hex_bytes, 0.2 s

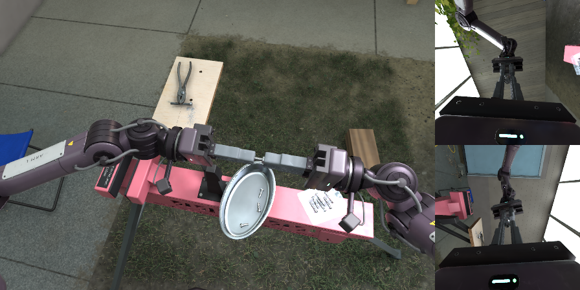R 68 509 250, -97 0 23, -3 -99 -12, 12. L 27 509 259, 97 0 -23, 6 96 26, 12. Camera 878, -5 87 49, 100 6 0

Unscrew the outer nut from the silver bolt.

7FD800806811807777FFF8017FB8067FF804774C50
